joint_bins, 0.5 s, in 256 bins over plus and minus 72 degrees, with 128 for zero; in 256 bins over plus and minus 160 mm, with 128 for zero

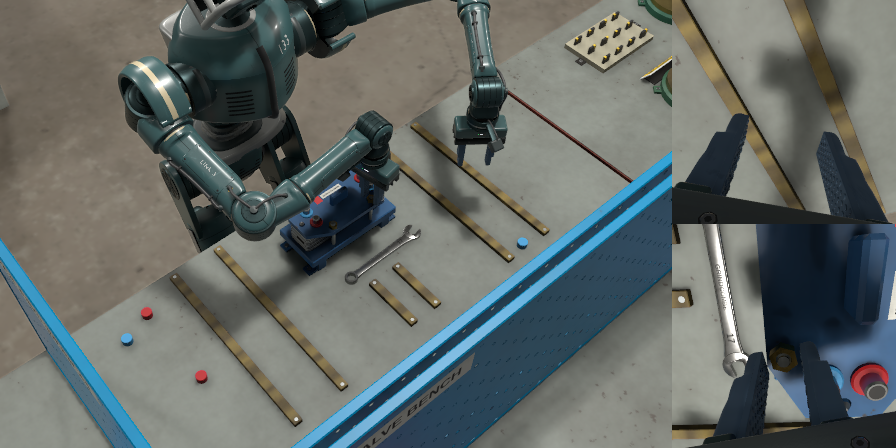R joints 70 -3 -78 91 -110 102 170, 359 103 952, 1 0 -100, -98 -18 -1, 25. L joints 111 65 -122 104 95 -75 -2, 438 347 962, 0 0 -100, -62 -78 0, 52. Torso joints 429. Base. Camera 1197 -698 2364, -47 39 -80, 64 77 0

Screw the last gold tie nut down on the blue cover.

136 129 121 128 137 121 40 58 128 128 128 128 128 128 128 120 128 128 128 128
